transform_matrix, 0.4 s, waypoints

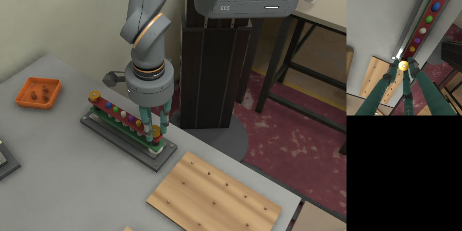R 464 -226 109, 0 0 -100, -85 -52 0, 31. Base. Camera 940 -192 737, -64 2 -77, 3 100 0
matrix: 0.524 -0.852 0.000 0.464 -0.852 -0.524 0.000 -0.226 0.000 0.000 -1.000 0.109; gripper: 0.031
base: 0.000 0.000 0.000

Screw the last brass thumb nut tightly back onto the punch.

matrix: -0.355 -0.935 0.000 0.463 -0.935 0.355 0.000 -0.227 0.000 0.000 -1.000 0.109; gripper: 0.021
